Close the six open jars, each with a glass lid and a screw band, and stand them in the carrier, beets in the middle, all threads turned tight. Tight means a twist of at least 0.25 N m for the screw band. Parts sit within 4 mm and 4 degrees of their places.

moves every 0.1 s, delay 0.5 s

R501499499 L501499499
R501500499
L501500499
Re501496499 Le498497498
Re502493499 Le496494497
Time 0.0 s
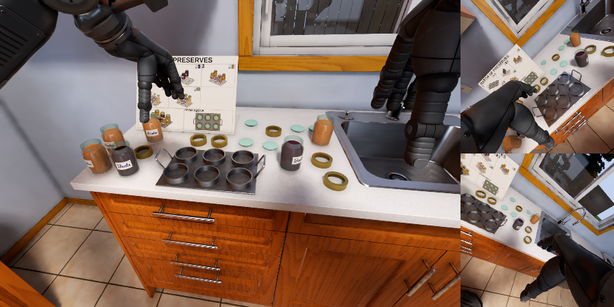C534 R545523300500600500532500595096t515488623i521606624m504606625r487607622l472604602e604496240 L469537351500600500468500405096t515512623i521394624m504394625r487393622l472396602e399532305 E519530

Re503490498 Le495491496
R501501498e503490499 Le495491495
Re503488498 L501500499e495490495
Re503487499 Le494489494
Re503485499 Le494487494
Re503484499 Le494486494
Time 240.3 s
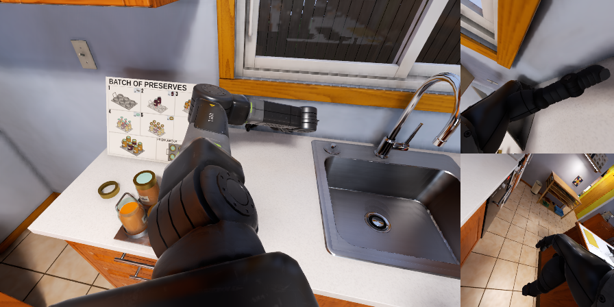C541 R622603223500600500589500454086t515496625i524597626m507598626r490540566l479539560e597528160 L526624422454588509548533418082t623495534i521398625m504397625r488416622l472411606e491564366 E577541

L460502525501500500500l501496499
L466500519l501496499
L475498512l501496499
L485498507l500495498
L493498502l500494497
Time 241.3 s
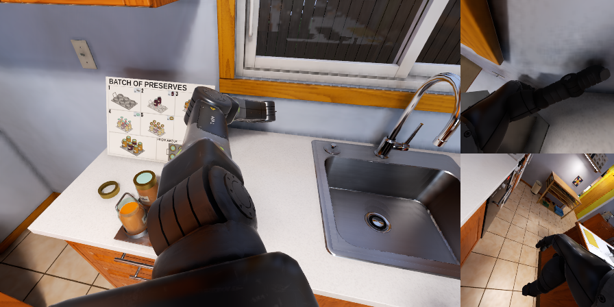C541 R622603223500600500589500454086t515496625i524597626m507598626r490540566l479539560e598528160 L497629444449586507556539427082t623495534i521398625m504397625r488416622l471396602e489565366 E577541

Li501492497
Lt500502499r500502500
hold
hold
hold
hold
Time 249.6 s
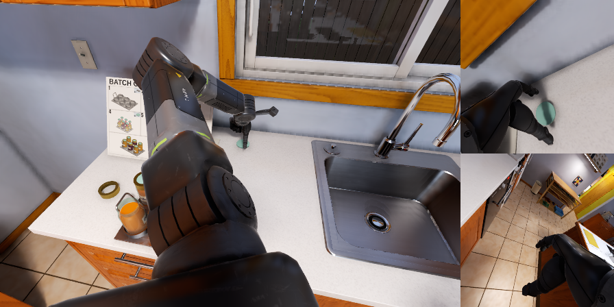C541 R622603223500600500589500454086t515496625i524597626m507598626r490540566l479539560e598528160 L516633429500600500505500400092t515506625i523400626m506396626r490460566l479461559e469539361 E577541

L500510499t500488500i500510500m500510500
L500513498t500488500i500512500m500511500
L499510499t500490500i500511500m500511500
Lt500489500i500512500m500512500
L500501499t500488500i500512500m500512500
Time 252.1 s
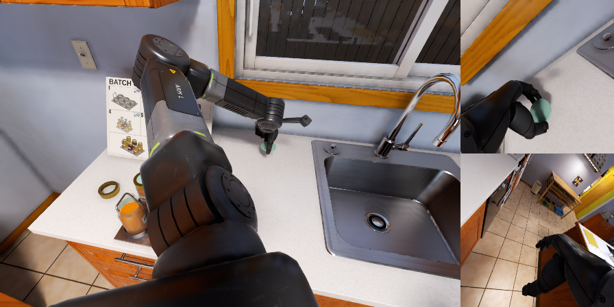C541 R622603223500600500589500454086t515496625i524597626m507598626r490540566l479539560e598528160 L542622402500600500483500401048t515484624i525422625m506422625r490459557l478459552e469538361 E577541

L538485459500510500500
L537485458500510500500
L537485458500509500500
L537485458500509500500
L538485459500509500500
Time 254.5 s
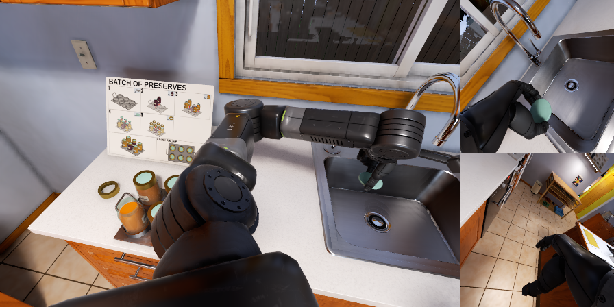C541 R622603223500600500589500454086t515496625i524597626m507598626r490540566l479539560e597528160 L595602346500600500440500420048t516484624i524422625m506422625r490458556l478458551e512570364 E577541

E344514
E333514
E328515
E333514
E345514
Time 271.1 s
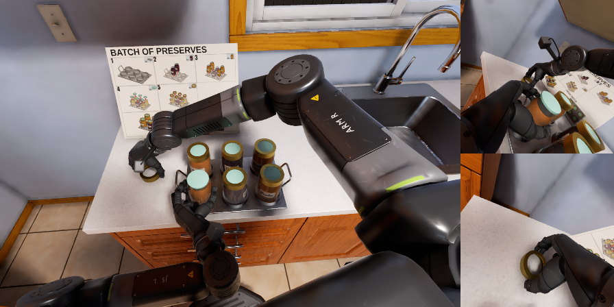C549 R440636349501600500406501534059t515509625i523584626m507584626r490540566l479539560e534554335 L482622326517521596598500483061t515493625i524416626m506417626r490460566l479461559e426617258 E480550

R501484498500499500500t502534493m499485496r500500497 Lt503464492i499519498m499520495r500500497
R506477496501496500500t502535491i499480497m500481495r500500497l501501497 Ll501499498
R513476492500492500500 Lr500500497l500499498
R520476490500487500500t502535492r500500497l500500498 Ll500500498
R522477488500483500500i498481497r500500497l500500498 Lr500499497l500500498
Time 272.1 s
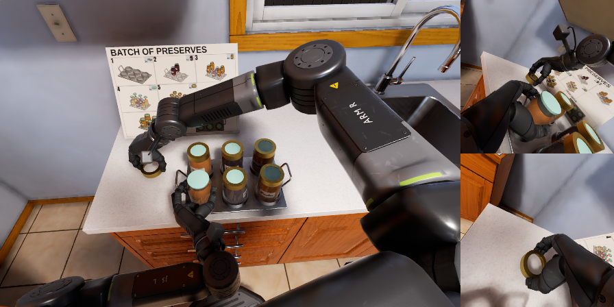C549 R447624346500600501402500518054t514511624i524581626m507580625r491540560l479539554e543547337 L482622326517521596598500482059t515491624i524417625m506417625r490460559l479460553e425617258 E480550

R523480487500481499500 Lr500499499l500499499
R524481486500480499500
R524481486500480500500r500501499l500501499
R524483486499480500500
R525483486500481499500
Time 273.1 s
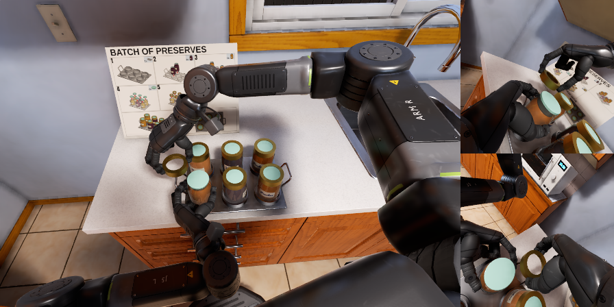C549 R470606334500600500412500453054t515511625i524581625m506580625r490542556l478542551e566548337 L482622326517521596598500482059t515491624i524417625m506417625r490458556l478458551e425617258 E480550

R509509494500489499500
R502507498500484499500
R500503499500474500500
R498500499500460500500e465505505
R499499498500448499500
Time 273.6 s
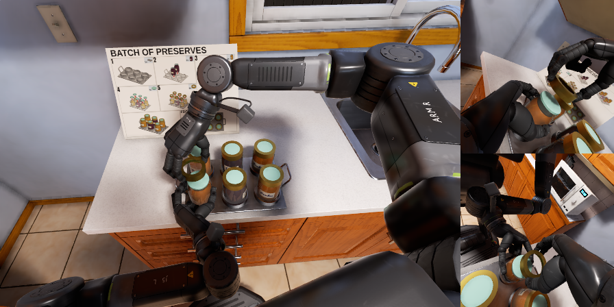C549 R481602328500600500428500430054t515511625i524581625m506580625r490542556l478542551e571548336 L482622326517521596598500482059t515491624i524417625m506417625r490458556l478458551e425616258 E480550

R498499498500443499500e445499503
R499500498500443499500
R500499499500451500500
R500497499500462500500e469495497
R500499500500478499500
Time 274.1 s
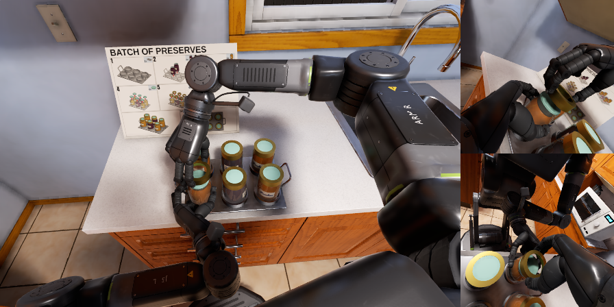C549 R483605328500600500475500403054t515511625i524581625m506580625r490542556l478542551e559552337 L482623326517521596598500482059t515491624i524417625m506417625r490458556l478458551e425617258 E480550

hold
hold
hold
hold
hold
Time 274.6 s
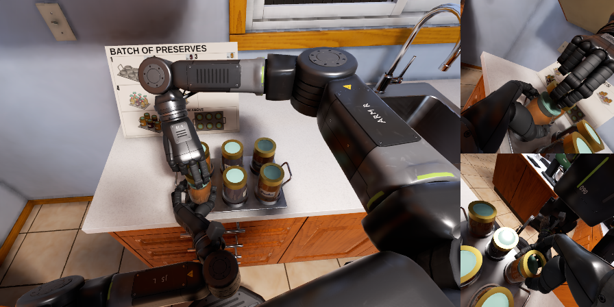C549 R483604328500600500544500410054t515511625i524581625m506580625r490542556l478542551e544551337 L482622326517521596598500482059t515491624i524417625m506417625r490458556l478458551e425617258 E480550

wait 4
R500504497501496501500e497496500
R500509496501491501500e496494499
R500510496500485501500e492494498
R500508498500481501500
R500506499500479500500
R501505498500479500500
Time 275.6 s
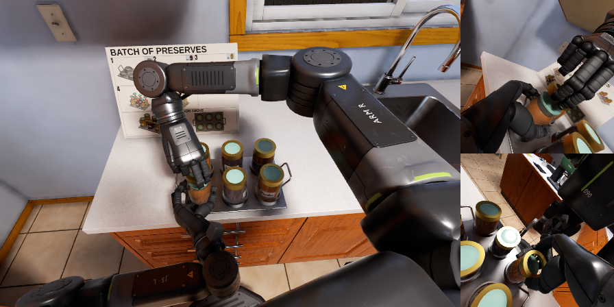C549 R483605328501600500547500412054t515511625i524581625m506580625r490542556l478542551e541550337 L482622326517521596598500482059t515491624i524417625m506417625r490458556l478458551e425617258 E480550

R501502498500479500500e487490497 Le500501500
R501502499501479500500e489486497
R500501499501478500500t502535492m500483496r500501500
R500502499500479499500
R500502499500483499500e493497497
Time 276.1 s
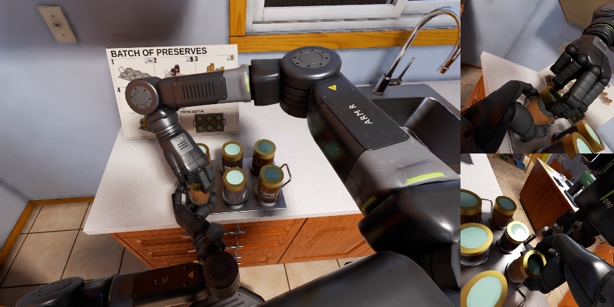C549 R483611327499600500573501431054t515511625i524581625m506580625r490542556l478542551e536550336 L482623326517521596598500482059t515491624i524417625m506417625r490458556l478458551e426617258 E480550

R501502500500488500500 Le500503501
R501500499500493500500
hold
hold
hold
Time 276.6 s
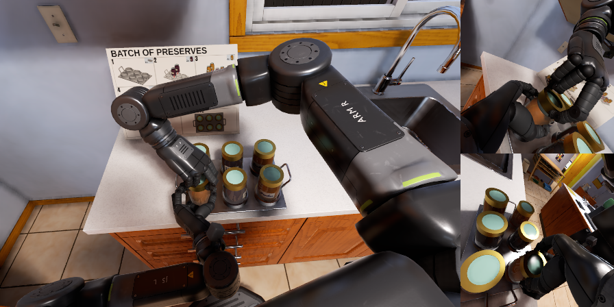C549 R483612327500600500592500460054t515511625i524581625m507580625r490543556l478542551e531545334 L482622326517521596598500482059t515491624i524417625m506417625r490458556l478458551e426617258 E480550

R500500499501512500500
R500500499501526500500
R500500499500541501500
R499500499499552501500e525509506 Le501500500
R499500499499557501500
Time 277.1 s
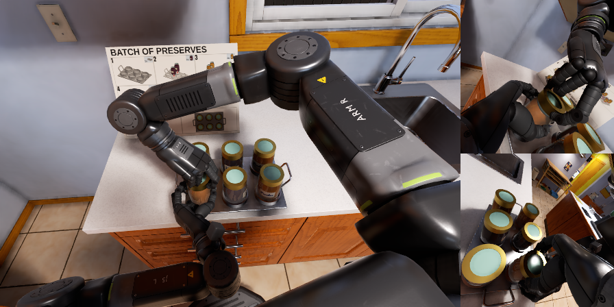C549 R483611327500600500594500466054t516511625i524581625m507580625r490543556l478542551e531544334 L482622326517521596598500483059t515491624i524417625m506417625r490458556l478458551e426617258 E480550

R499500499500559500500e538504507
R500501499500558500500
R499500499500559501500e550501503
R499500499499559501500e554499500
R500500499499560501500
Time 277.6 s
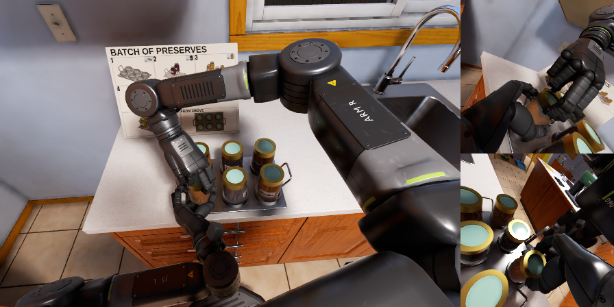C549 R482612327500600501552501415054t515511624i524581625m507580625r490543556l478542551e540548336 L482622326517521596598500482059t515491624i524417625m506417625r490458556l478458551e425617258 E480550

R500501499499559501500e549491494
R500501499500558501500 Le501500501
R499500499500552501500t504534492i497483497e533477491
R499500499500545501500e521469491
R499500499500539501500e505459492
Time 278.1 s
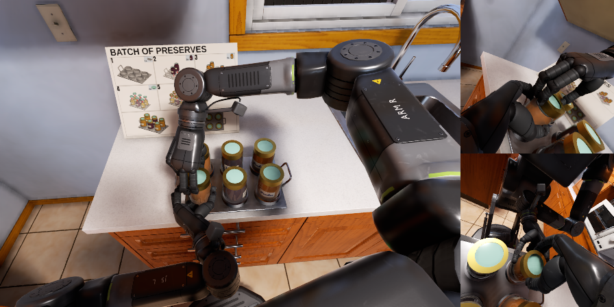C549 R482612327500600501458501409054t514511624i524581625m507580625r490543556l478542551e562547337 L482622326517521596598500482059t515491624i524417625m506417625r490458556l478458551e425617258 E480550

R499500499500534501500
R499500499500528500500
R500501499499524500500e492477495
R500500498499523500500e502499499
R500501498499526500500e513525504
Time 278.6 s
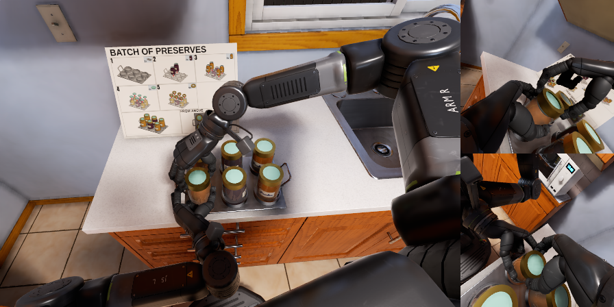C549 R482612328500600501404500471054t514511624i523580625m507580625r490543556l478542551e576534333 L482622326517521596598500482059t515491624i524416625m506417625r490458556l478458551e425617258 E480550

R500501499500534500500t506535493m499484496e516546507
R500501500501542500500e511555509
R500501500501551500500
R500501500500555500500
R500501499500558501500e454518510
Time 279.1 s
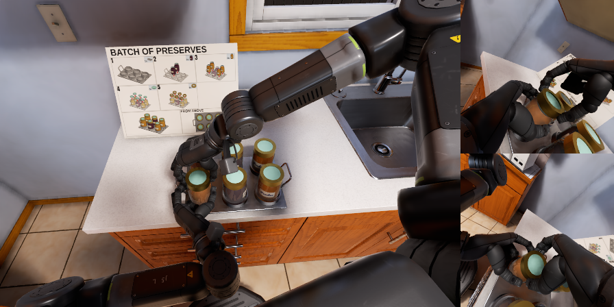C549 R482612327500600500401500514054t513511624i523580625m507580625r490543556l478542551e575527332 L482622326517521596598500482059t515491624i524416625m506417625r490458556l478458551e425617258 E480550

R500500499501558500500t506536492e444509509
R500501498501559500500e439506506
R500501498500559499500e437500501
R500501498500559499500e439485496
R500500498500558499500e445478492
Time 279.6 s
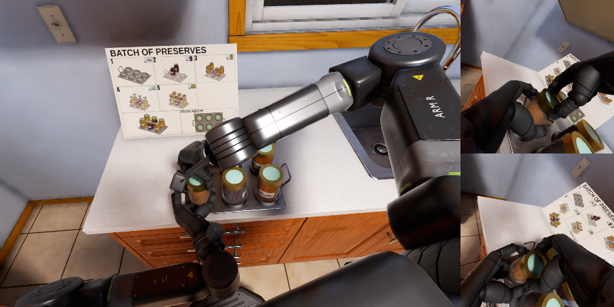C549 R482612328499600499443500582054t514511624i523580625m506580625r490543556l478542551e569545336 L482622326517521596598500482059t515491624i524416625m506417625r490458556l478458551e425617258 E480550

R500500498500552499500e458487492
R499500498500543499500e470493493
R500500498500526499500
R500500498500512499500t504536492i499482498m500483496e490496497
hold
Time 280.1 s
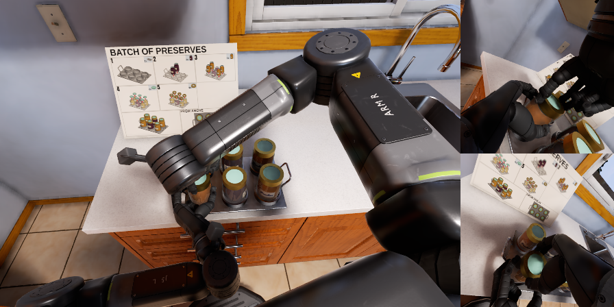C549 R483612328499600500536500593054t515511624i523581625m506580625r490543556l478542551e541541336 L482622326517521596598500482059t515491624i524416625m506417625r490458556l478458551e425617258 E480550

hold
hold
R500500499499499500500t502524496i499488498m500489497
R500500499499498500500t500506500i500497500m500497500
Rt500499500i500501500m500501500
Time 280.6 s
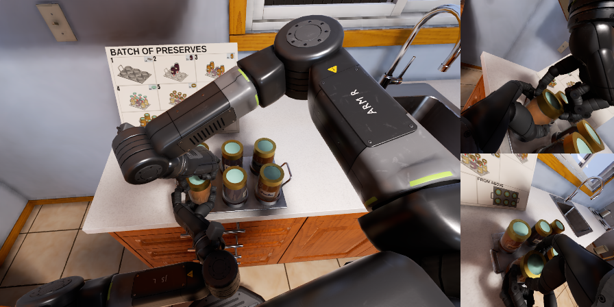C549 R483612327499600501570500571054t516511624i523581625m506580625r490543556l478542551e533538334 L482622326517521596598500482059t515491624i524416625m506417625r490458556l478458551e425617258 E480550

R500500499500497499500t500499500i500501500m500501500
R499500498500487499500t500499500i500502500m500502500
R499499498500474499500t500498500i500502500m500502500
R500498499500460500500t500494500i500507500m500506500r500499502l500499501
R501498499500449500500t500491500i500511500m501511500r500500504l501497503e532483503
R501498499500443500500t500494500i500508500m501509500r500499504l500499504
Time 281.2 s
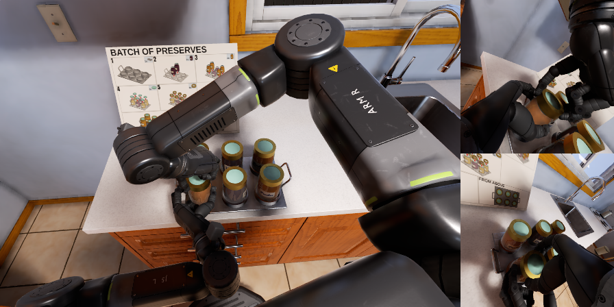C549 R483612328499600501569500572058t515509624i523583625m506581626r490543556l478542551e534538334 L482622326517521596598500482059t515491624i524416625m506417625r490458556l478458551e425617258 E480550

R500498499500442500500i500502500m501504500r500497504l500499503e548486501
R500498500501442500500t500501500i500498500r500498504l500499506
R500498500501441500500m500499500r500498504e555490495
R500498499500442500500r500500502
R500498499500443500500r500500502e542485489
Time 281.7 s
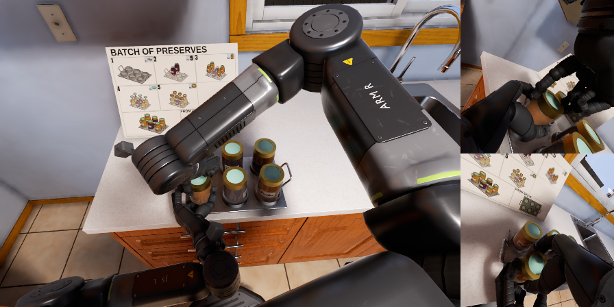C549 R483613327499600500516500599075t515502624i523593626m506591626r490543559l479540553e545533336 L482622326517521596598500482059t515491624i524417625m506417625r490458556l478458551e426617258 E480550

R499499500500448500500r500500502
R499499500500454500500
R498499499499461500500e481456486
R498498500500473501500
R498497502501485501500e472465487
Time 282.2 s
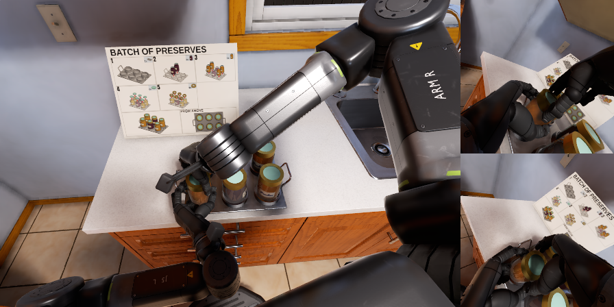C549 R482612327500600500426500567076t515502624i523592626m506592626r490540564l478539559e569527333 L482622326517521596598500482059t515491624i524417625m506417625r490458556l478458551e425617258 E480550

R499498502501491500500e490489496
R499499500500491500500
R499500498499490500500
R500500498499490500500
R501499499500491500500
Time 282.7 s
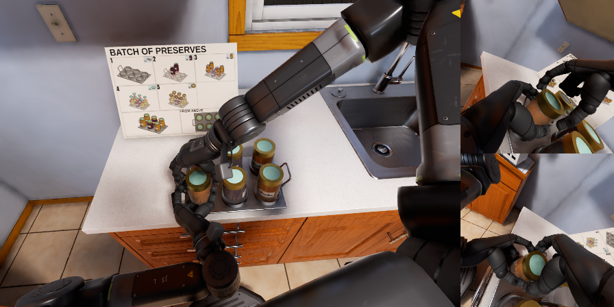C549 R483612327500600500400500508075t515502624i523592626m506592626r490540566l478539559e563510327 L482622326517521596598500482059t515491624i524417625m506417625r490458556l478458551e425617258 E480550

R500499499500491500500
R499499498500490500500e514527506
R499499499500490500500
R500499499501491500500
R500499499500491500500
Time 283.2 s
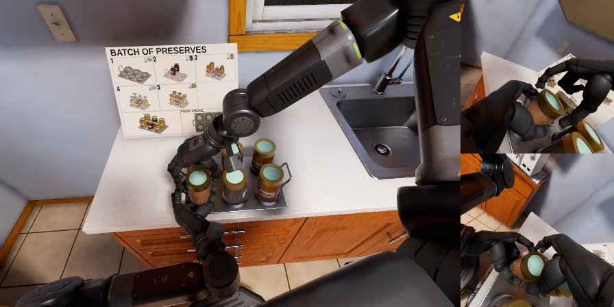C549 R482612327500600500400500493075t515502624i523592626m506592626r490540566l478539559e570520330 L482622326517521596598500482059t515491624i524417625m506417625r490458556l478458551e425617258 E480550

R500499499500481500500
R499499499500468500500
R499499499500457500500
R499500499500449500500e471528510
R499500499501445500500
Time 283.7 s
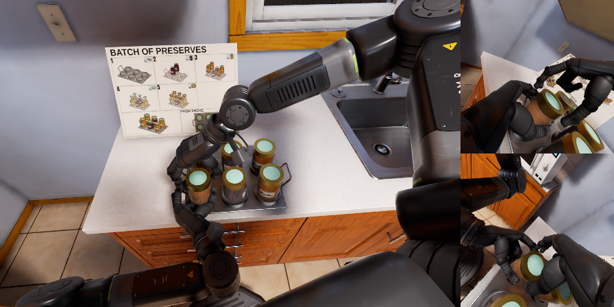C549 R482612327500600501403500477075t515502624i523592626m506592626r490540566l478539559e575530333 L482622326517521596598500482059t515491624i524417625m506417625r490458556l478458551e425617258 E480550

R499499499501442500500e452511507
R499500498501441499500
R499499498501441499500e446503501
R500498499501441499500
R500499500501441499500e451495495
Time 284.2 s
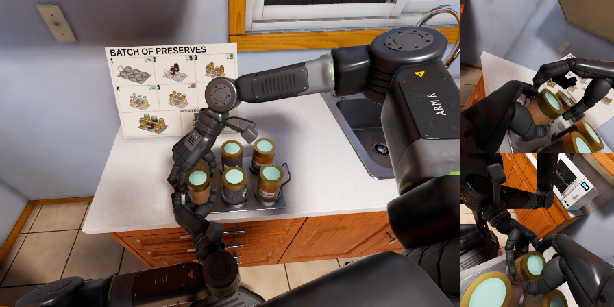C549 R482613327499600500435500424075t515502624i523592626m506592626r490540566l478539559e566545337 L482623326517521596598500482059t515491624i524417625m506417625r490458556l478458551e425617258 E480550

R500499499501441499500
R500499499502441499500e462490492
R501499499502443499500
R501499500501452499500
R501499500501465499500
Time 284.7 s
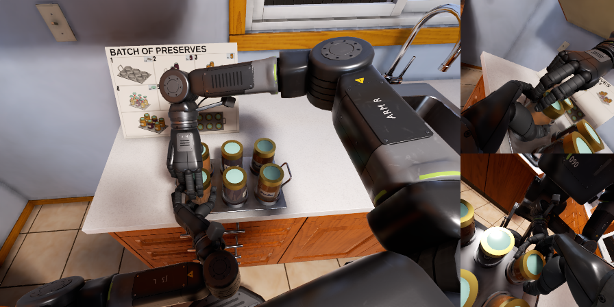C549 R482612327499600500528500404075t515502624i523592626m506592626r490540566l478539559e543547337 L482622326517521596598500482059t515491624i524417625m506417625r490458556l478458551e425617258 E480550

R500499500501480500500e495495498
hold
R500499499500499500500
hold
Rt500501500
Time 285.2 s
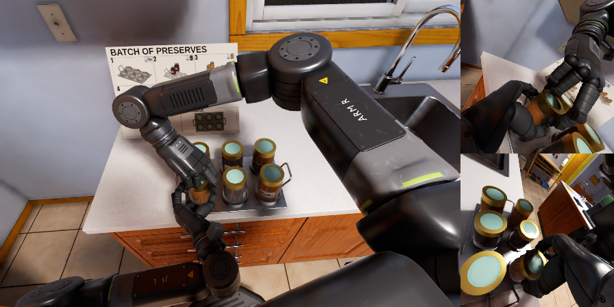C549 R483612327499600500591501458075t515502624i523592626m506592626r490540566l478539559e531544334 L482622326517521596598500482059t515491624i524417625m506417625r490458556l478458551e426617258 E480550

R501499499500501500500t500507500i500495500m500494500
Rt500512500i500489500m500489500
R501499500500501500500t500512500i500489500m500488500
R501499500t500511500i500489500m500488500
R501499500500501500500t500506500i500498500m500497499
